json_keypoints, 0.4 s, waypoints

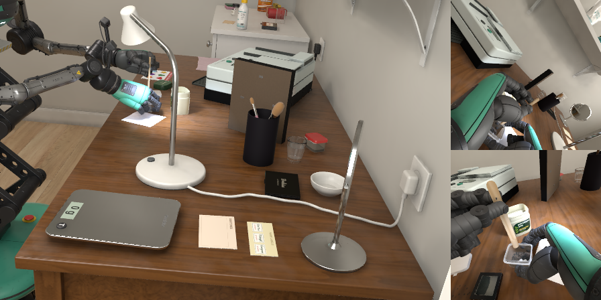R 509 46 19, 21 68 -70, 96 -28 2, 32, tips 15 21 124, 24 68 125, 7 69 125, -10 43 56, -22 42 51. L 505 63 138, 48 -88 -4, -88 -48 1, 0, tips 14 -42 124, 24 -54 125, 6 -54 125, -11 -43 56, -22 -42 51. Base. Camera 737 -1382 529, 1 91 -41, 100 3 9
{"right": {"points": [483.6, -35.0, 103.3, 483.8, 53.6, 18.3, 534.0, 39.2, 19.4], "thumb": [15.1, 21.0, 124.3], "index": [23.6, 67.7, 125.5], "middle": [6.8, 68.7, 125.2], "ring": [-10.0, 42.9, 55.5], "little": [-21.9, 41.8, 50.9]}, "left": {"points": [447.6, 168.0, 142.0, 496.5, 58.0, 137.9, 514.1, 67.6, 137.6], "thumb": [14.0, -41.8, 124.4], "index": [23.5, -53.8, 125.2], "middle": [5.6, -53.5, 125.1], "ring": [-10.6, -42.9, 56.2], "little": [-22.0, -41.7, 50.6]}, "base": [0.0, 0.0, 0.000]}

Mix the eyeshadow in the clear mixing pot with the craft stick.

{"right": {"points": [483.7, -34.9, 102.9, 491.0, 51.7, 18.1, 526.9, 41.4, 18.9], "thumb": [16.7, 40.9, 119.3], "index": [22.6, 59.3, 123.4], "middle": [6.3, 60.3, 122.9], "ring": [-10.2, 42.3, 56.1], "little": [-21.5, 41.8, 50.9]}, "left": {"points": [447.7, 168.0, 142.0, 496.7, 58.0, 137.8, 514.2, 67.7, 137.6], "thumb": [14.3, -58.7, 117.6], "index": [21.2, -45.2, 121.8], "middle": [5.9, -45.0, 120.8], "ring": [-10.8, -43.2, 56.1], "little": [-21.7, -41.7, 50.6]}}
